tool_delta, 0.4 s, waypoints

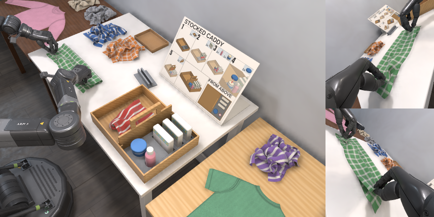R -369 928 972, 7 95 29, 23 -30 93, 0, tips 16 37 125, 24 48 125, 6 48 126, -10 43 56, -22 42 51. L -565 927 1191, 30 95 2, -95 30 -7, 0, tips 14 -39 125, 24 -47 125, 6 -51 126, -10 -43 56, -22 -42 51. Base. Camera 1805, 1 76 65, 100 -1 0

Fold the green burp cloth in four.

R500499500t504537481i494484492m498482488r500500500l501499500 L500501500500500500501t505463480i494516492m498519488r500500500l500500500
